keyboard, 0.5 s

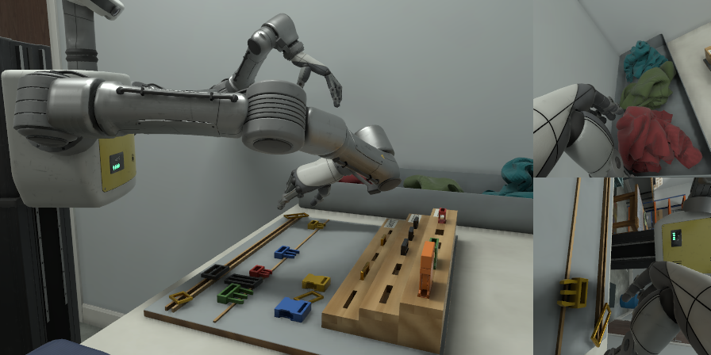R 77 274 1052, -28 72 64, -94 -5 -35, 49, tips 11 6 134, 17 96 136, 7 47 80, -11 43 71. L 142 35 1308, 0 100 0, -100 0 3, 104, tips 9 10 133, 25 -112 135, 6 -113 135, -11 -113 131. Base. Camera 329, 0 19 98, 100 0 0

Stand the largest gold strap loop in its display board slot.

R> x1
